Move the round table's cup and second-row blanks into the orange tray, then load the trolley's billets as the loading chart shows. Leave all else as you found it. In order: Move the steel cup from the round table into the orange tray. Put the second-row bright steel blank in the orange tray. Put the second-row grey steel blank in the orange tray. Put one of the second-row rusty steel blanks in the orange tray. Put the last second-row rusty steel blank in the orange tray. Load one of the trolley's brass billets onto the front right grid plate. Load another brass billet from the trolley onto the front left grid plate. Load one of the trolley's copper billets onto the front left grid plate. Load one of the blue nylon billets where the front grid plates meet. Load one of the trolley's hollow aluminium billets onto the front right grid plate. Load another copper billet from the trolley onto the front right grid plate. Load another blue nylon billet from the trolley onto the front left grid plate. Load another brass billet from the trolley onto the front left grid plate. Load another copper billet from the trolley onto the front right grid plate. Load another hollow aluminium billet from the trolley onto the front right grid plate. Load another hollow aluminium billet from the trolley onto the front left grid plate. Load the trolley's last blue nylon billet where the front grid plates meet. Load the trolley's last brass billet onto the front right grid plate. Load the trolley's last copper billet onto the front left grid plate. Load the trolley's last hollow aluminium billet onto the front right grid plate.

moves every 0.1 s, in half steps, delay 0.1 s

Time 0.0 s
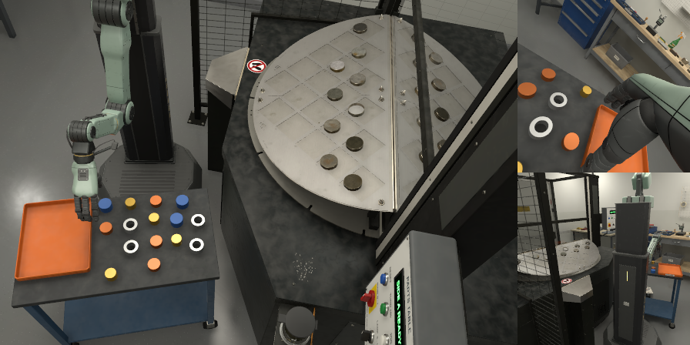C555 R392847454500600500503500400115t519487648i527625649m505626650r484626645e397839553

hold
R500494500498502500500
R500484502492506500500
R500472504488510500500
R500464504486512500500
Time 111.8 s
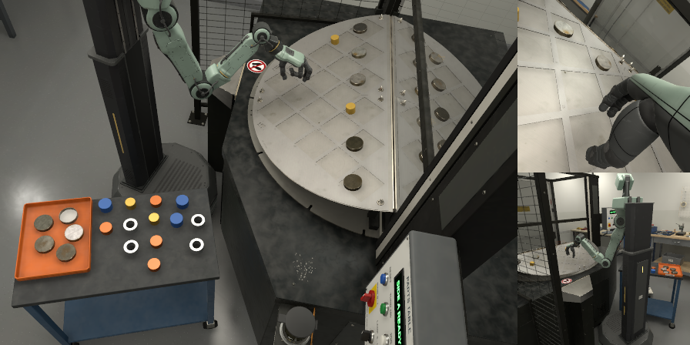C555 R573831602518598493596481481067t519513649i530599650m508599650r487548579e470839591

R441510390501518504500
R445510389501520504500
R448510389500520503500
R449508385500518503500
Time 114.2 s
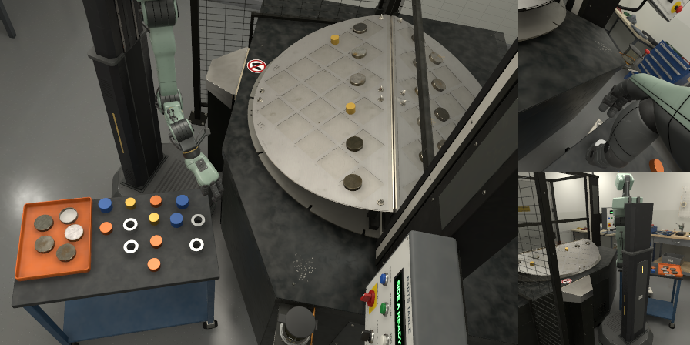C555 R485860473505600496558494418067t519513649i530599650m508599650r487548579e444842571

R422530408500516503500
R425526405500518503500
R428522400501518504500
R431520397501518504500
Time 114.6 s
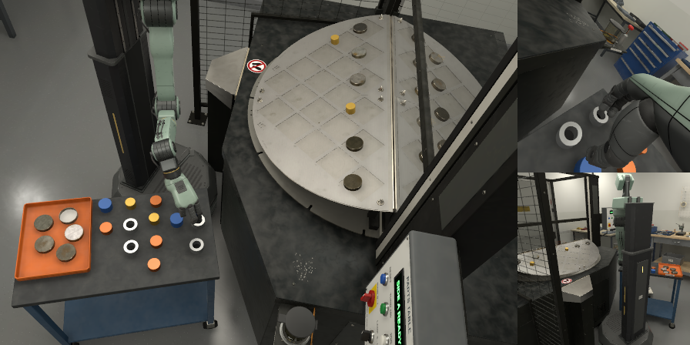C555 R468866453503600498547497412067t519513649i530599650m508599650r487548579e443839556

R431520397500518503500
R431520397500518503500
R432518399499518504500
R436516403499518504500
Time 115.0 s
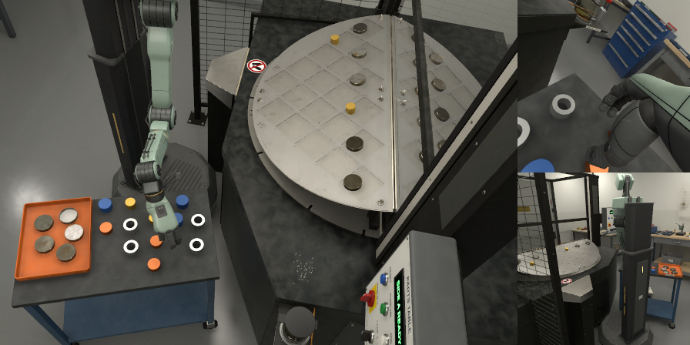C555 R453871430502600500536499407067t519513649i530599650m508599650r487548579e439832538

R449512421500514503500
R461508443499510501500
R479504470497506503500
hold
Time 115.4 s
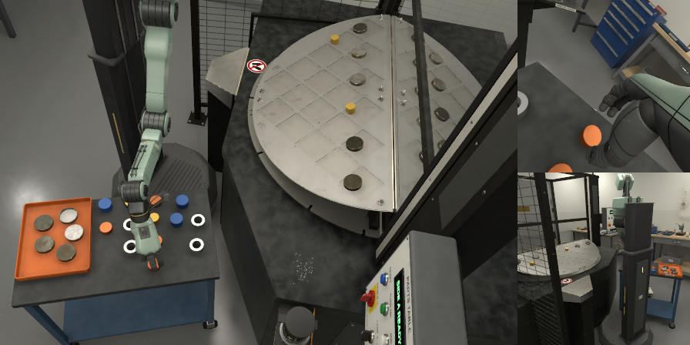C555 R442874415501600501527501404067t519513649i530599650m508599650r487548579e436826527

R501498499
hold
hold
hold
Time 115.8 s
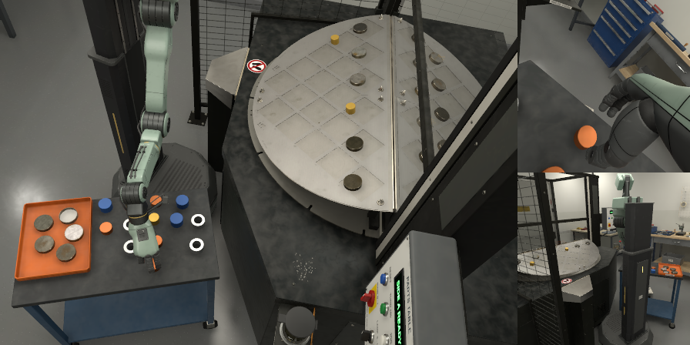C555 R442874415500600500526500404067t519513649i530599650m508599650r487548579e437826528

R500520500t500504500i500497500m500497500
R500538497t500505500i500495500m500495500
R500546497t500505500m500495500
R497544497t500504500i500495500m500495500
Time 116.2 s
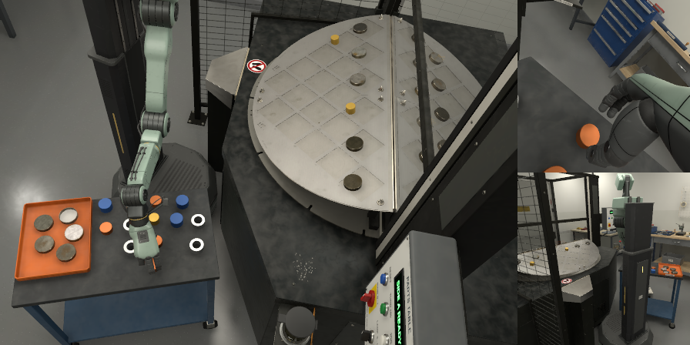C555 R442879414500600500526500404060t519517649i530596650m508596650r487548579e437826527

R497544500t500504500i500495500m500495500
R500538500t500504500i500495500m500495500
R500528500t500504500i500494500m500495500
R500518500t500504500i500494500m500495500
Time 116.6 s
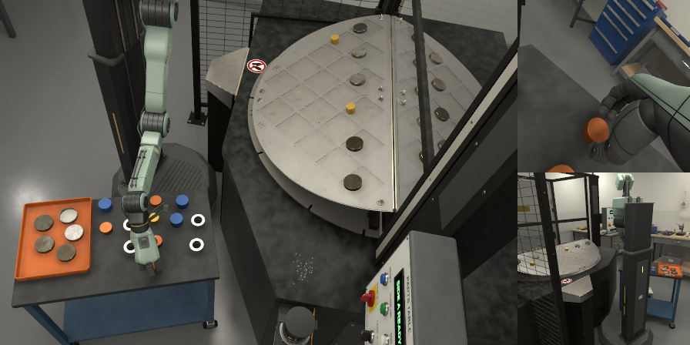C555 R442888414500600500526500404050t519521649i530590650m508590650r487548579e437825527

Rt500504500i500494500m500495500
Rt500504500i500494500m500495500
R501500501t500499500i500497500m500495500
Rt500501500m500499500
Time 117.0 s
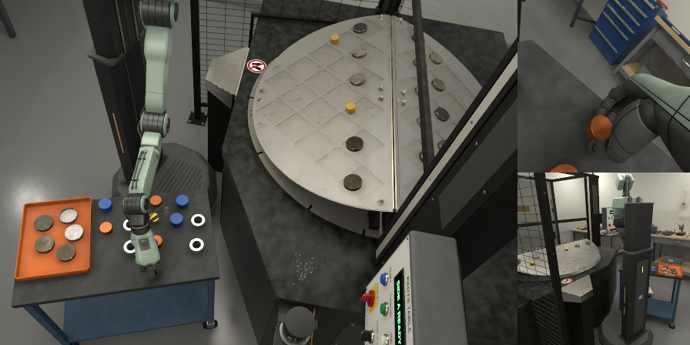C555 R442890414500600500526500404041t519524649i531584651m508585650r487548579e437825527

Rt501515497i499492498m500494498r500500499
Rt503530492i499486496m500489495r500500496
Rt503528493m500488495
Rt503528493i498485496m499487496r500500496
Rr500500497
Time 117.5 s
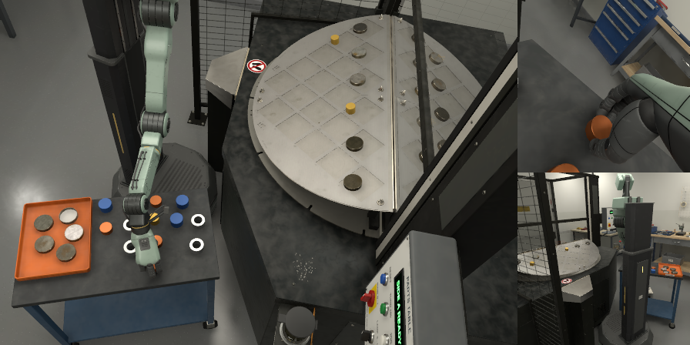C555 R442890414500600500526500404038t519526648i531582650m508583649r487548576e437826527

Rr500500497
R500496500m500488496r500501497
R500478500
R500454500t503529492m500487495r500501497
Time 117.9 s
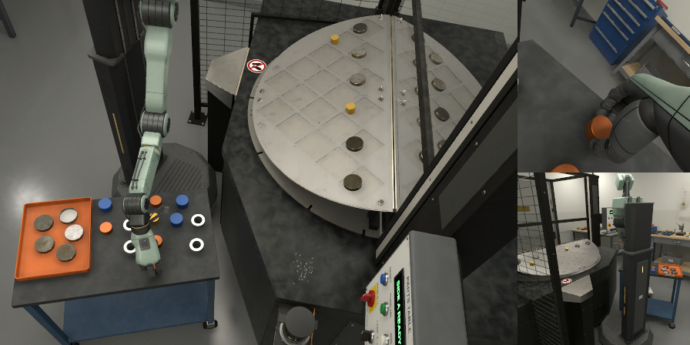C555 R442890414500600500526500404038t519526648i531582650m508583650r487549572e437826528

R504424504t503533490i498483495m500485494r500501497
R514408517500498500500t504537489i498481495m500483494r500501497
R535424544499492499500t504538488i498480494m499483493r500501498
R555454569499486499500r500502499
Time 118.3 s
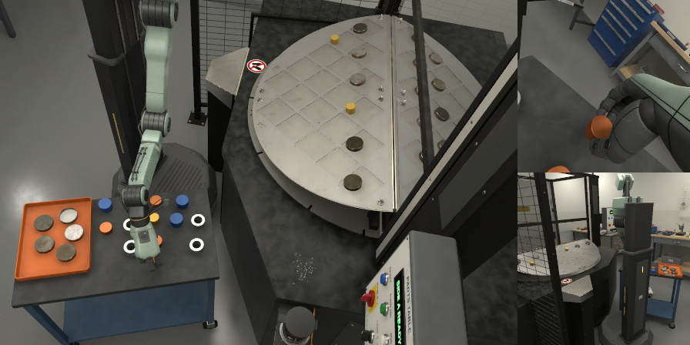C555 R446872419500600499529499404037t519526649i531582650m508583650r487550568e438828532

R567474583500484497500
R568478585500484497500
R568480585500484497500
R568480585500484497500
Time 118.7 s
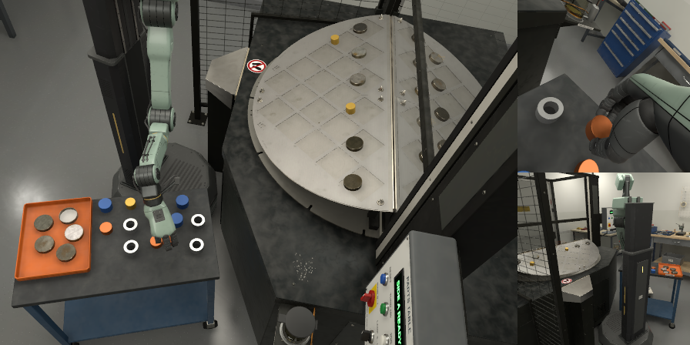C555 R458868435501600497538497408037t519526649i531582650m507582649r487552568e442836547

R569478583500484497500
R571478582500482497500
R571476582499482499500
R571474579499484499500
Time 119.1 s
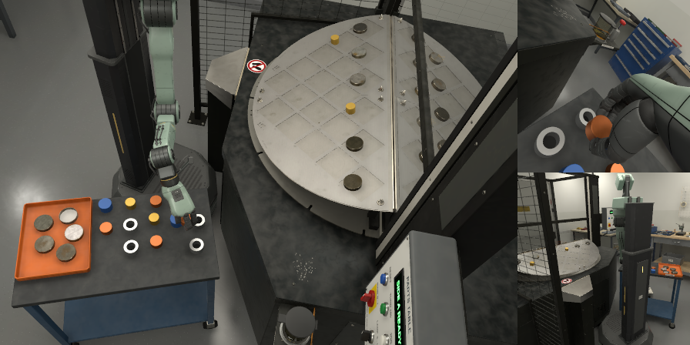C555 R474863453503600496549495413037t519526649i531582650m507582649r487552568e444840560

R574470576499484496500
R575468575499484496500
R575468575500484497500
R577466573500484497500
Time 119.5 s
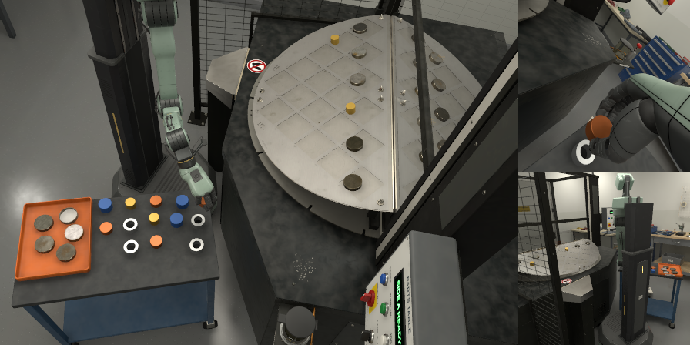C555 R490857469505600494559493419037t519526649i531582650m507582649r487552568e446842569

R578464572500484497500
R578464572500484497500
R577464571499484496500
R574466573499484496500
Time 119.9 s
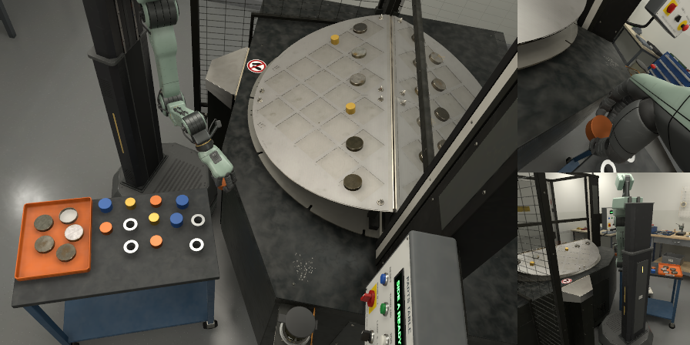C555 R507849485507600493568491427037t519526649i531582650m507582649r487552568e448842573

R572468578500484497500
R571468582500484497500
R568470582499484496500
R565474584497484497500
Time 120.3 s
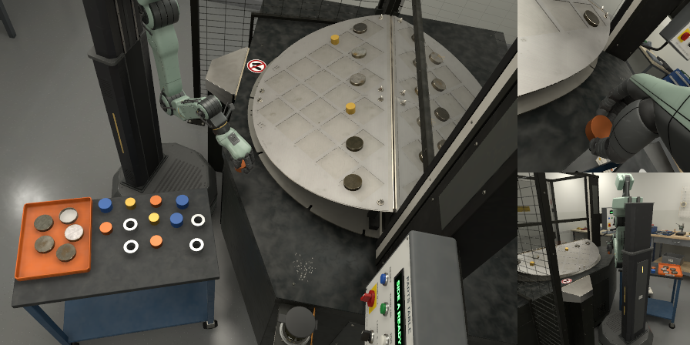C555 R522843502509599493576489436037t519526649i531582650m507582649r487552568e449842575

R562476587499484499500
R559476590500484497500
R558476591500484497500
R557476590499484496500
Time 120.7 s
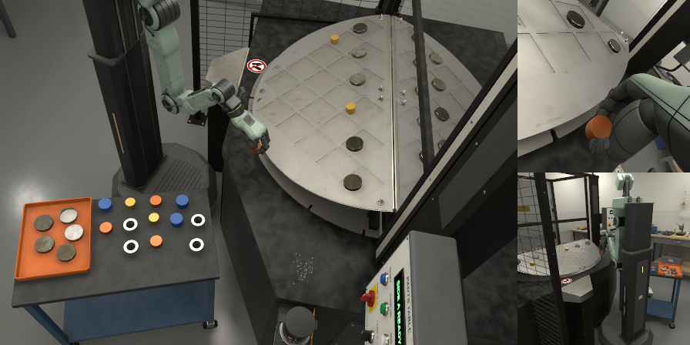C555 R536838522511599492582487445037t519526649i531582650m507582649r487552568e451842578

R558478589499484496500
R559480590500484497500
R559480590500484497500
R561480589500484497500
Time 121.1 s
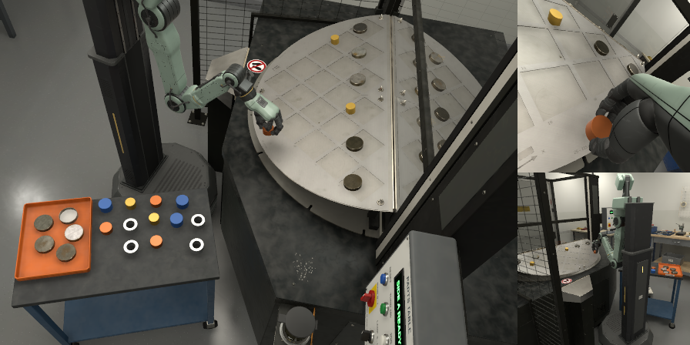C555 R549833542513599492588484455037t519526649i531582650m507582649r487552568e457842579

R561482589499484499500
R562482587497484497500
R564482589499484496500
R562484587500482497500
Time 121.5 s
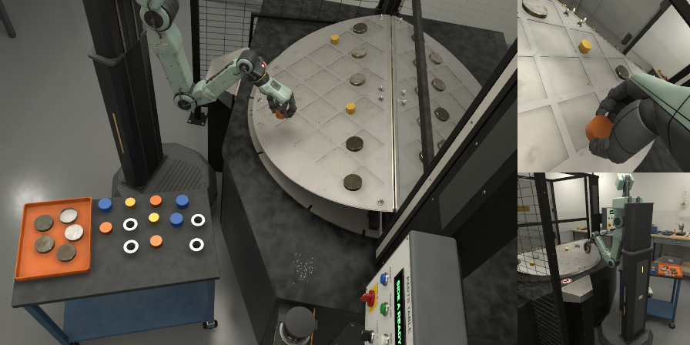C555 R565830564516598491593482467037t519526649i531582650m507582649r487552568e466840582

R564484586500482497500
R564484586500484497500
R564486586499484496500
R564486586499484496500
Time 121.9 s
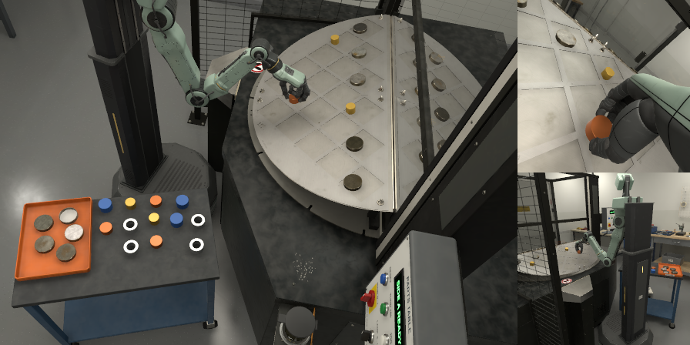C555 R577827581518598492596481478037t519526649i531582650m507582649r487552568e477837586

R565486584499484499500
R565488584497484497500
R567490583499484496500
R567490583499484496500
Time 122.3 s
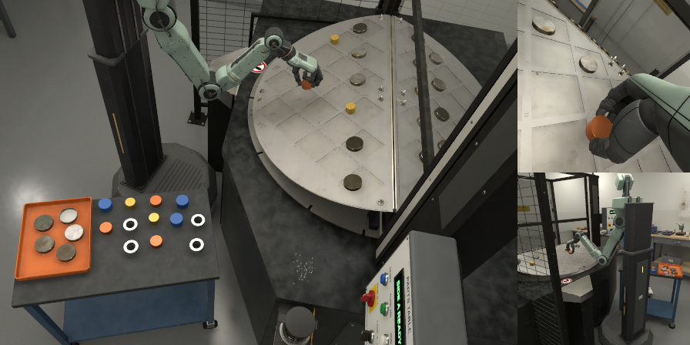C555 R592825600520598492597479490037t519526649i531582650m507582649r487552568e488831593

R567488583499482496500
R567490583499482496500
R567490583500484497500
R567490583500484497500i497479493m501484494
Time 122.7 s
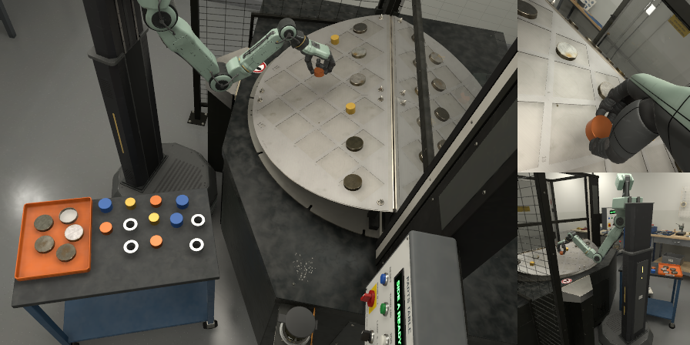C555 R607824619522597493598478503037t519526649i531582650m507582649r487552568e499824600

R568490582499484496500
R567496577499486496500
R556522557499488496500
R543550530501492496500
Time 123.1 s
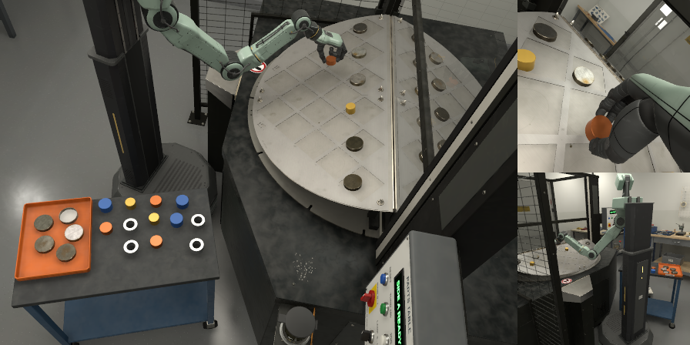C555 R621823637524597494596477514037t519526649i532582650m509582649r487552568e508815607

R527556510
R513542499
R500528494
R492518497
